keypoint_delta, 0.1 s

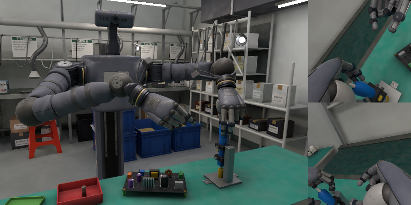R 99 161 617, 76 56 33, 39 0 -92, 16, tips 15 25 125, 15 69 125, 7 44 74, -10 40 66, -21 39 59. L 226 207 676, 0 100 0, 7 0 100, 36, tips 15 -22 125, 24 -72 126, 6 -72 126, -10 -40 64, -22 -40 57. Base. Camera 381, 0 18 98, 100 0 0

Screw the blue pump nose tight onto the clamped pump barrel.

R500500500502500496498500504t500501500i500499500m500499500r500500500l501500500 L500500499476500502523500499t500500500i500500500m500501500r500500501l501501502 B500500500
